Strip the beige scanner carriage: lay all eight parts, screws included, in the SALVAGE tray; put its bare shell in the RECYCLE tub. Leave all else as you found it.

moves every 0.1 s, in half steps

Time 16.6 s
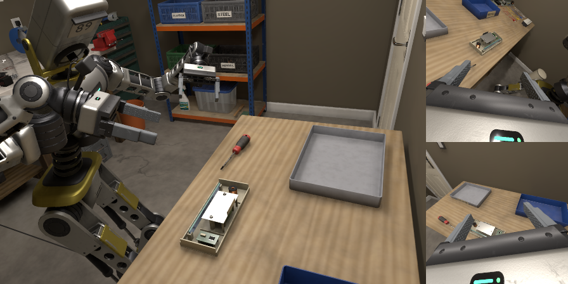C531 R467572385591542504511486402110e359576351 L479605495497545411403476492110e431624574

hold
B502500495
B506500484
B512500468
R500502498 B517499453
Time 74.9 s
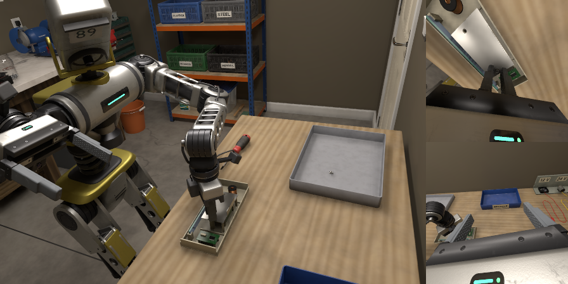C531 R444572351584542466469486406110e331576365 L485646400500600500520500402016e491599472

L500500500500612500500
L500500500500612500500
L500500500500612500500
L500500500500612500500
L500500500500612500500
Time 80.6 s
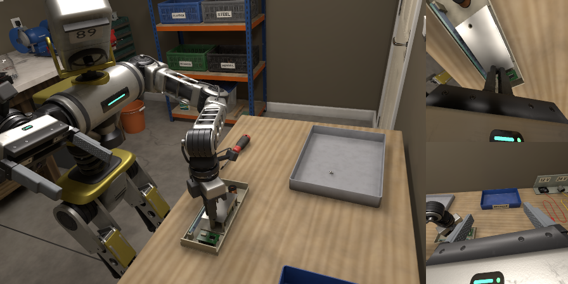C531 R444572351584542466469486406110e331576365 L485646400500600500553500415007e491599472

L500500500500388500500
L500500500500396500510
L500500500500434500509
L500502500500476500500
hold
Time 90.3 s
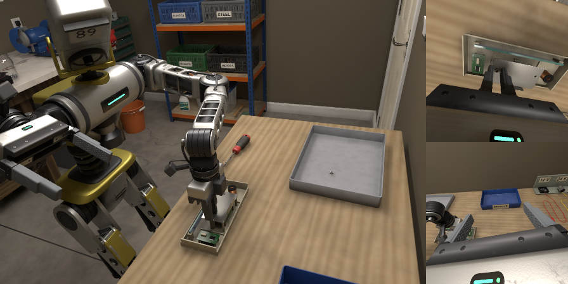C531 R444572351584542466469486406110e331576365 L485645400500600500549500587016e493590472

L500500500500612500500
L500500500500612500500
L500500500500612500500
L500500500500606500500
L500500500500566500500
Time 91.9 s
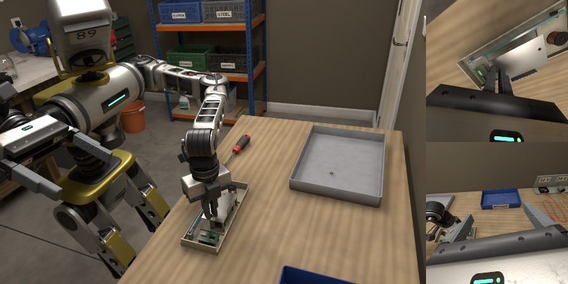C531 R444572351584542466469486406110e331577365 L485645400500600500585500553008e493590472

L500500500500388500500
L500500500500388500500
L500500500500388500500
L500500500500388500500
L500500500500390500500
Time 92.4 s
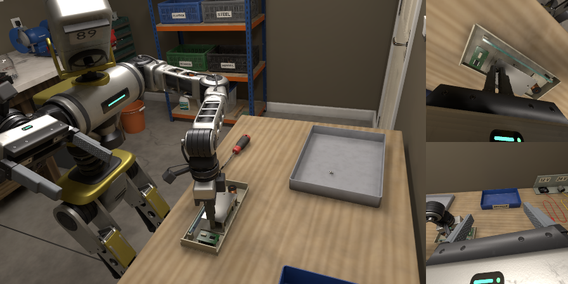C531 R444572351584542466469486406110e331577365 L485645400500600500498500600008e493591472

L500500500500390500500
L500500500500388500500e498510500
L500500500500388500500
L500500500500390500500
L500500500500390500500
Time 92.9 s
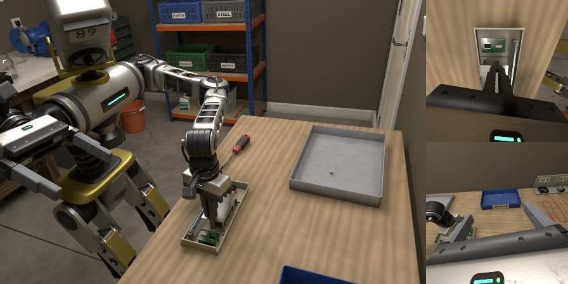C531 R444572351584542466469486406110e331576365 L485645400500600500413500550008e492592472

L500500500500388500500
L500498500500396500500
L500496500500434500500
L500492500
L500484500
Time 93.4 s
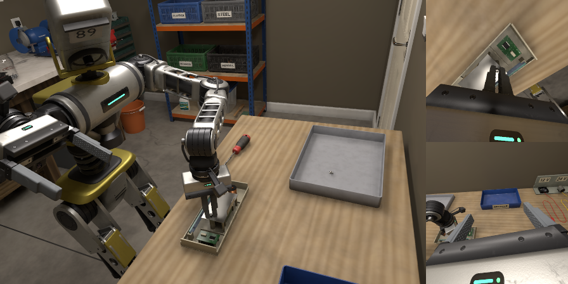C531 R444572351584542466469486406110e331576365 L485645400500600500402500481008e492593472

L500480500
L500488500500500500500
L500496500
hold
hold
L510474505498498498500
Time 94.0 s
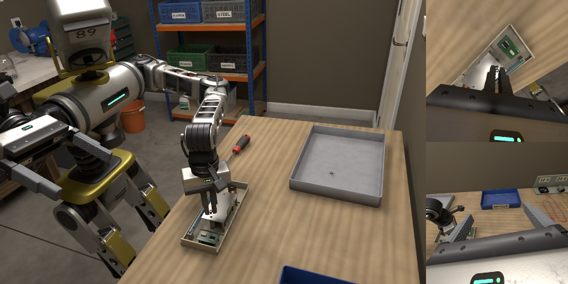C531 R444572351584542466469486406110e331576365 L485642400500600500402500481008e492591472

L527450514494492497500
L558458527485484491500
L586482539481476488500e540506575
L600494546477472486500e541510585
L600498548477472486500e535508585
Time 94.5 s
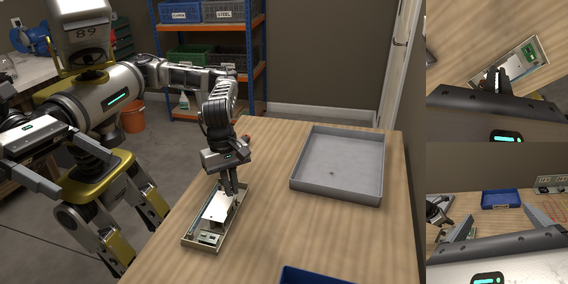C531 R444572351584542466469486406110e331576365 L502634408510599487406505465008e501589487

Re500498500 L600498546479472486500e527508582
L600498546479472486500e518510577
L600500548477474486500
L602500548477472484500
L602498548477472484500
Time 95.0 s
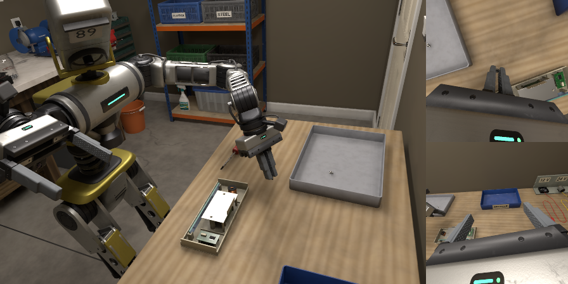C531 R444572351584542466469486406110e331576366 L530634421528592472419507441008e506592508

L600496548477472486500
L600496550477472486500
L598500548479474486500
L590524543481476486500
L573550536483480487500
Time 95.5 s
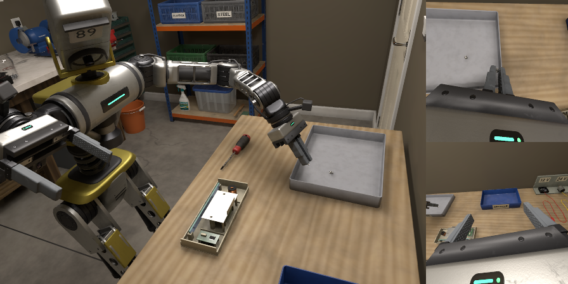C531 R444572351584542466469486406110e331576366 L556635434548580463437502422008e505597521

L542574523489488493500
L515584507
L500570500
L498546498
L498522500
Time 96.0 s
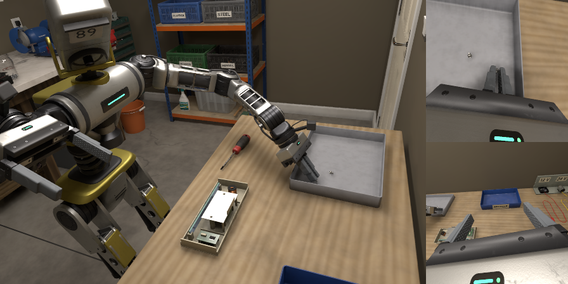C531 R444572351584542466469486406110e331576365 L561652437552577462441500419008e503606523

L498508500500500500512
hold
L500500500
hold
hold
hold
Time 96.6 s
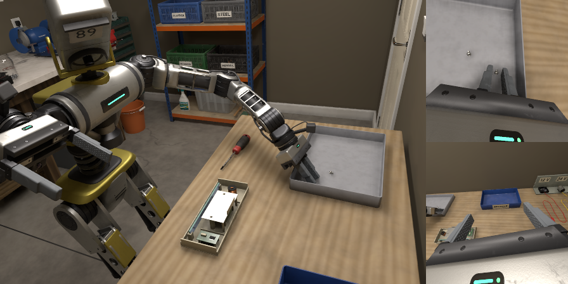C531 R444572351584542466469486406110e331576365 L561654437552577462441500419020e503606523

L500472498
L498444498
L492420495500506500500
L481418490500512500500
L464438481500522500500
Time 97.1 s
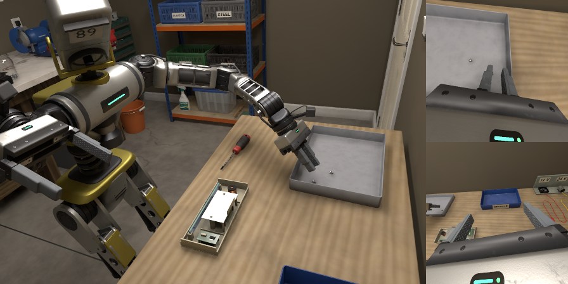C531 R444572351584542466469486406110e331576365 L559639435551576460438500422020e504600524

L450470474500532500504
L443490469498536500500
L441496469498536500500e500496506
L441500469498536500500e500496504
L441500471500536500500
